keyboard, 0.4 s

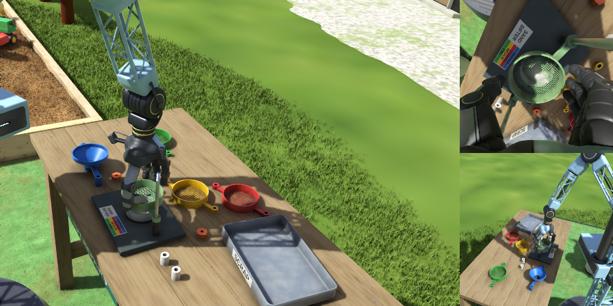R -155 787 1050, 0 100 0, 36 0 93, 122, tips 0 -74 177, 30 71 179, 0 71 179, -30 71 179. Base. Camera 1652, 6 52 85, 99 -12 0

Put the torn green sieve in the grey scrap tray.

> f11 x27 thumb 0 10 0 index 0 -11 0 middle 0 -8 0 ring 0 -14 0
